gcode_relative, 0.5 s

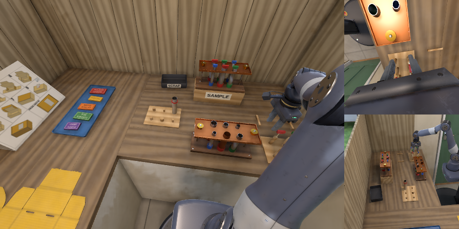R 488 -196 193, 0 0 -100, 99 15 0, 39. Base. Camera 19 166 702, 66 11 -74, 17 -99 0

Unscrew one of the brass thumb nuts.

G91 G1 X-9.3 Y28.0 Z-2.5 A-0.2 B0.0 C-60.4 S39.0
